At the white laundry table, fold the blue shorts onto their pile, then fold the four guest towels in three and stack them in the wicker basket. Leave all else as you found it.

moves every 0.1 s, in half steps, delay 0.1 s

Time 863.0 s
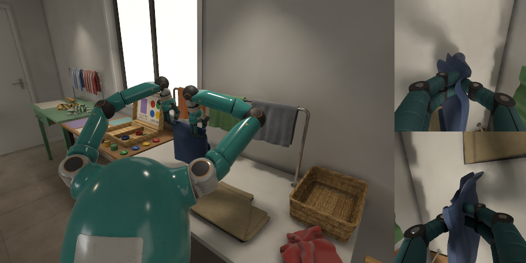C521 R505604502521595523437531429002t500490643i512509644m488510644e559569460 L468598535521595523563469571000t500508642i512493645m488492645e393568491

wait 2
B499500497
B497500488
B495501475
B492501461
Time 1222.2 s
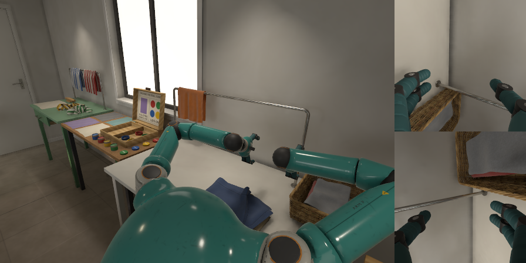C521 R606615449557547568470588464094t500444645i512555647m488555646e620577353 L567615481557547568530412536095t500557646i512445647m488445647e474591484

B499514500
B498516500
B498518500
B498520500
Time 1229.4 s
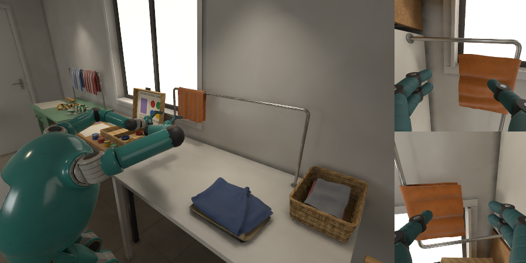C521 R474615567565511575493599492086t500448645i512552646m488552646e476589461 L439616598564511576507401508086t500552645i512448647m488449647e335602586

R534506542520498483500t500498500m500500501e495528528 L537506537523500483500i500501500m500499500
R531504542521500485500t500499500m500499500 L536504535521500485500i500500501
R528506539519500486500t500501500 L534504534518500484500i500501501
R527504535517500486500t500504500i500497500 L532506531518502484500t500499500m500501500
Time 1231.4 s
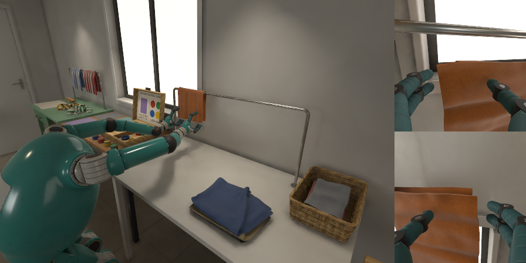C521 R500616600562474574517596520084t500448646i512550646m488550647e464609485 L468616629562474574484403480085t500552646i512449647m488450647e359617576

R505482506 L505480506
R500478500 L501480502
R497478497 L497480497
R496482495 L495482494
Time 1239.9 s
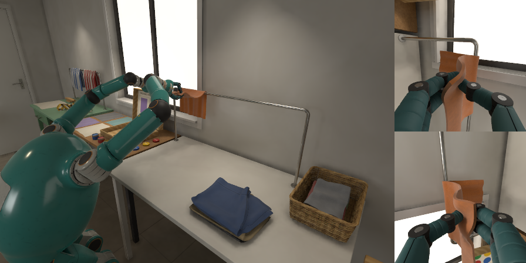C521 R475564568558541570474591468000t500497641i512508644m488508645e463560458 L440564598559540570526409531000t500504641i512493644m488493644e340571575

hold
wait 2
B499499500
B495495500
B489489501
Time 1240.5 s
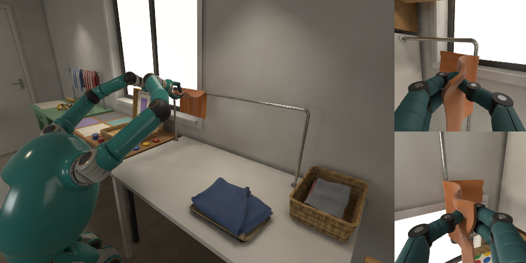C521 R475564568559541570474591468000t500497641i512508644m488509645e463560458 L439564598559541570526409531000t500504641i512493644m488493644e340570575

B482483502
B476478502
Rt500521487 B472474502
B468470502
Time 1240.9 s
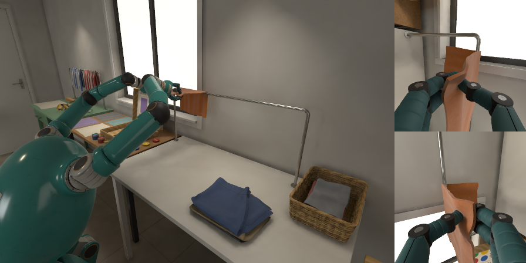C521 R475564556558541570474591468000t500497641i512508644m488509645e463560448 L439564587558540570526409531000t500504641i512493644m488493644e340570565

B465468503
B463466503
B462465503
B462465503
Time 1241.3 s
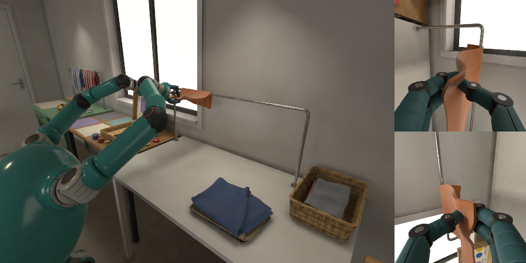C521 R475563536558541571475591468000t500497641i512509645m488509645e464560429 L439564566558540571526409531000t500504641i512493644m488493644e339570544

B464466503
B467469503
B470472502
B474476502
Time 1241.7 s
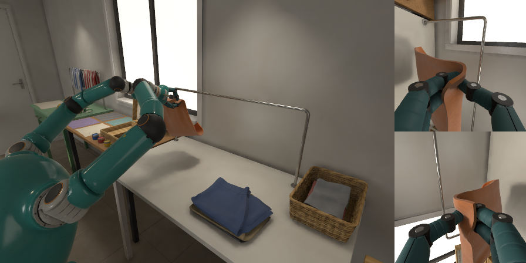C521 R475563515557541571475591468000t500497641i512509645m488509645e465560408 L439564545557540572525409531000t500504641i512493644m488493644e339570522

B479481502
B485486501
B491491500
hold
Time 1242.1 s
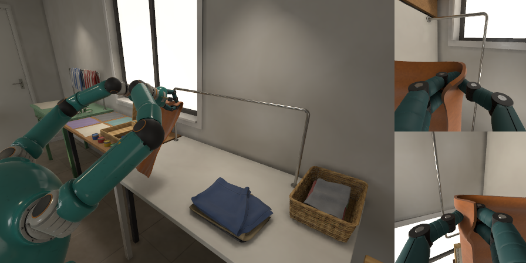C521 R475563504557541572475591468000t500497641i512509645m488509645e465560395 L438564534557540572525408531000t500504641i512493644m488493644e339570509

hold
hold
hold
hold
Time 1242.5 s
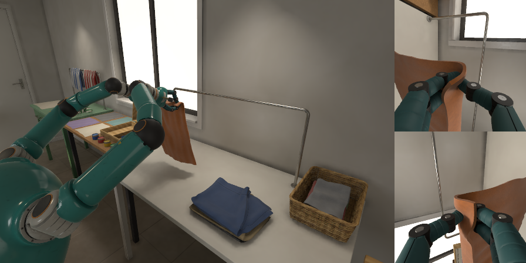C521 R475564505557541572475591468000t500497641i512509645m488509645e465560394 L439564535557541572525409532000t500504641i512493644m488493644e340570508

hold
hold
hold
hold
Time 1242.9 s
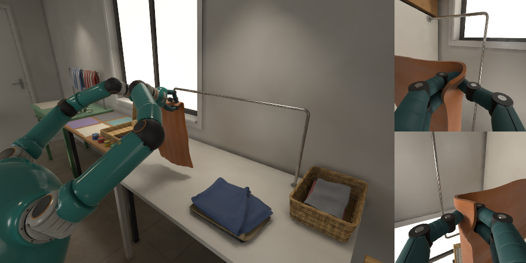C521 R475563504557541572475591468000t500497641i512509645m488509645e465560394 L439564534557540572525409532000t500504641i512493644m488493644e340570508

hold
hold
hold
R500500500
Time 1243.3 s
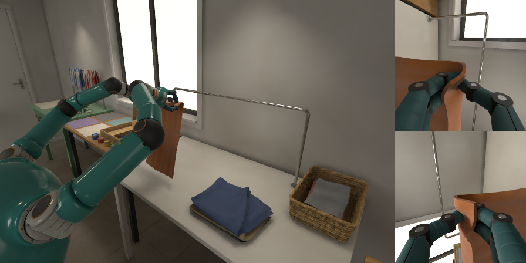C521 R475563504557541572475591468000t500497641i512509645m488509645e465560394 L439564534557540572525409532000t500504641i512493644m488493644e340570508

hold
hold
hold
hold
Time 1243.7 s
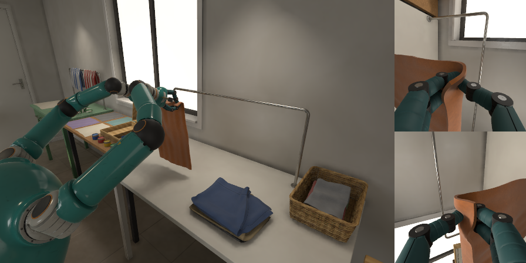C521 R475563504557541572475591468000t500497641i512509645m488509645e465560394 L439564534557540572525409532000t500504641i512493644m488493644e340570508

hold
hold
hold
hold
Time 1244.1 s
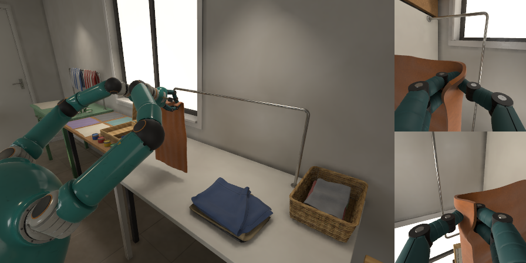C521 R475563504557541572475591468000t500497641i512509645m488509645e465560394 L439564534557540572525409532000t500504641i512493644m488493644e340570508

hold
hold
hold
hold
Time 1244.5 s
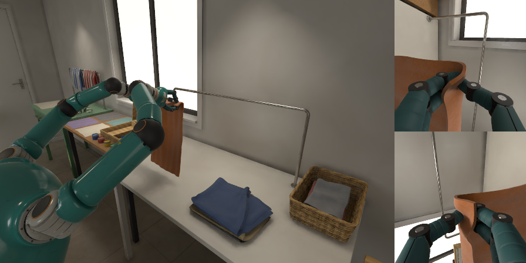C521 R475563504557541572475591468000t500497641i512509645m488509645e465560394 L439564534557540572525409532000t500504641i512493644m488493644e340570508

hold
hold
hold
hold
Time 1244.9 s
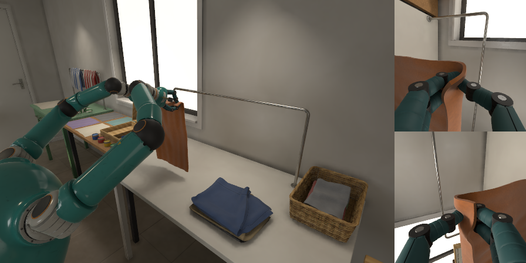C521 R475563504557541572475591468000t500497641i512509645m488509645e465560394 L439564534557540572525409532000t500504641i512493644m488493644e340570508

hold
hold
hold
hold
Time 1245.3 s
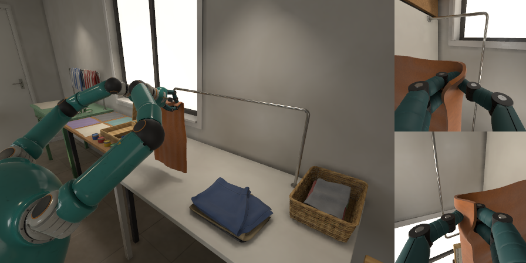C521 R475563504557541572475591468000t500497641i512509645m488509645e465560394 L439564534557540572525409532000t500504641i512493644m488493644e340570508

hold
hold
hold
hold
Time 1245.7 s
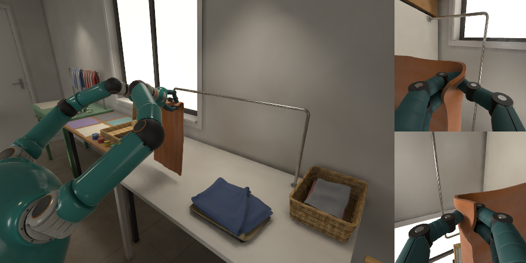C521 R475563504557541572475591468000t500497641i512509645m488509645e465560394 L439564534557540572525409532000t500504641i512493644m488493644e340570508

hold
hold
hold
hold
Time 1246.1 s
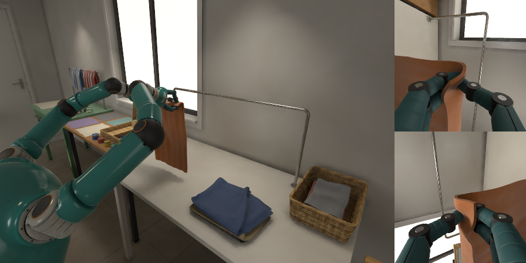C521 R475563504557541572475591468000t500497641i512509645m488509645e465560394 L439564534557540572525409532000t500504641i512493644m488493644e340570508

hold
hold
hold
hold
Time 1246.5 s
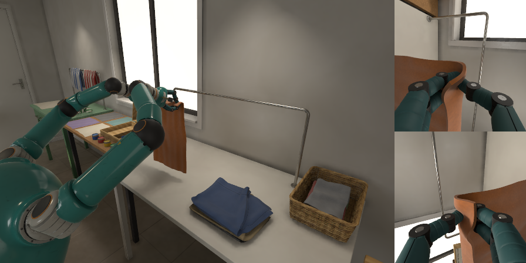C521 R475563504557541572475591468000t500497641i512509645m488509645e465560394 L439564534557540572525409532000t500504641i512493644m488493644e340570508

hold
hold
hold
hold
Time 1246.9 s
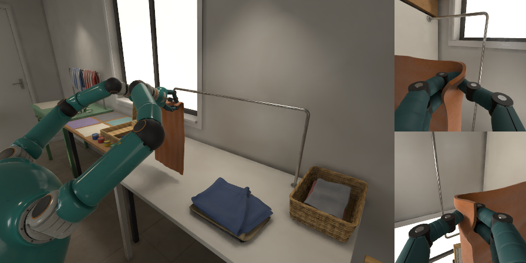C521 R475563504557541572475591468000t500497641i512509645m488509645e465560394 L439564534557540572525409532000t500504641i512493644m488493644e340570508

hold
hold
hold
hold
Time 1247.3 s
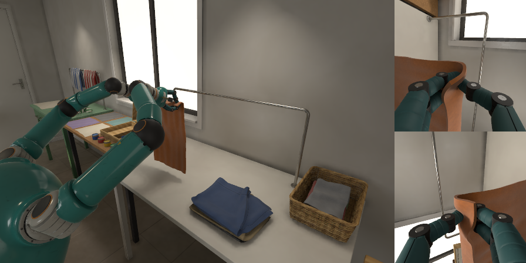C521 R475563504557541572475591468000t500497641i512509645m488509645e465560394 L439564534557540572525409532000t500504641i512493644m488493644e340570508

hold
hold
hold
hold
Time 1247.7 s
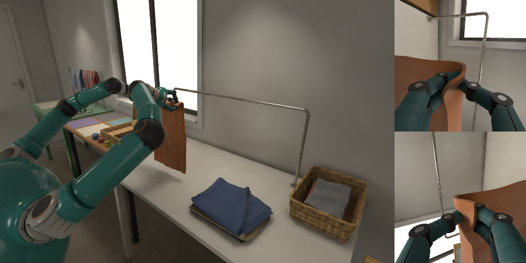C521 R475563504557541572475591468000t500497641i512509645m488509645e465560394 L439564534557540572525409532000t500504641i512493644m488493644e340570508

hold
hold
hold
hold
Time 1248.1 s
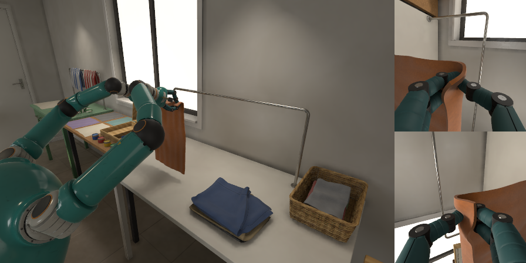C521 R475563504557541572475591468000t500497641i512509645m488509645e465560394 L439564534557540572525409532000t500504641i512493644m488493644e340570508

hold
R498512494498502501500 L500512497498502501500
R495524491497504503500 L498526494497504503500
R492530488497504503500 L493532492495504504500
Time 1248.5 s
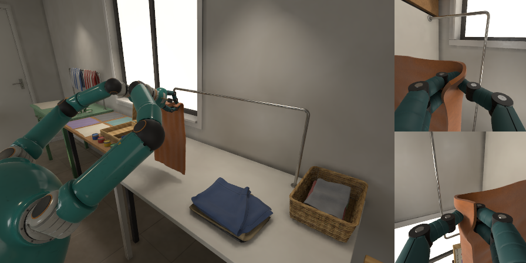C521 R475565503557542571474591467000t500497641i512509645m488509645e466560394 L439566534557541571526409532000t500504641i512493644m488493644e339571508

R490530485498502504500 L490530488494502502500
R485530479497502503500 L486530481
R481530474497500503500 L482530476497500503500
R477526473495500504500 L475524474495500504500
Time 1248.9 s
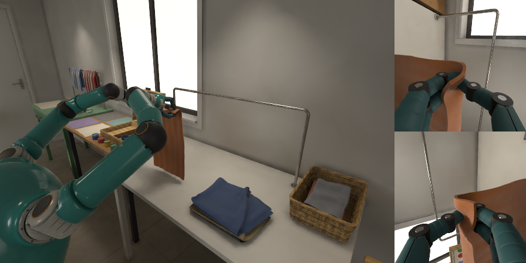C521 R472572500558544569472590466000t500497641i512509645m488509645e467561392 L436573530558544569528410534000t500504641i512493644m488493644e337573510

R475522468494500505500 L473520468494500505500
R470518465494500505500 L470516465492500507500
R470516462492500507500 L470516462492500507500
R470518465491500508500 L472518464492500507500
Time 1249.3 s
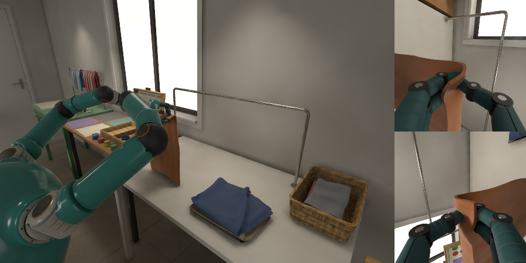C521 R466577492556549567469587462000t500497641i512509645m488509645e469561389 L430577523556549567532413538000t500504641i512493644m488493644e333573511

R470522465492500507500e508508493 L471522467492500507500
R471526467492500507500 L471526467492500507500
R474530467491500508500 L474530467491500508500
R473532468492500507500 L475532468491500508500e490496501
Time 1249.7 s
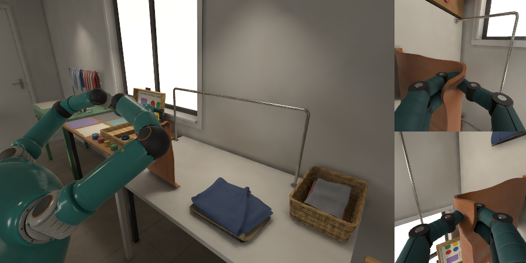C521 R459582485553556564464583457000t500497641i512509645m488509645e470562387 L423583515553555564536417542000t500504641i512493644m488493644e331573512

R474534470492500507500 L474532470492500507500
R475532471492500507500 L474530470492500507500t500479487
R475532471492500507500 L477532470491500505500
R475530471492500507500 L478532471491500505500
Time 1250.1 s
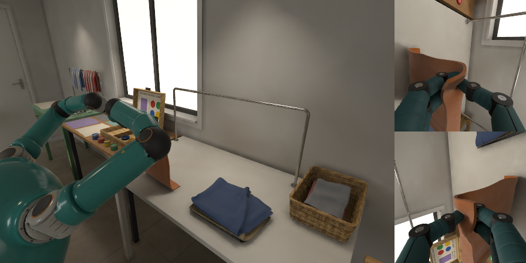C521 R453589478550561561461579453000t500497641i512509645m488509645e471563385 L418590508550562560540421547000t500504641i512493644m488493644e329573512

R477530473492500507500 L478530471492500507500i500520490
R478530474493500504500 L478528474494500505500
R479528476494500505500 L479528476494500505500
R480526477494500505500 L480526477494500505500
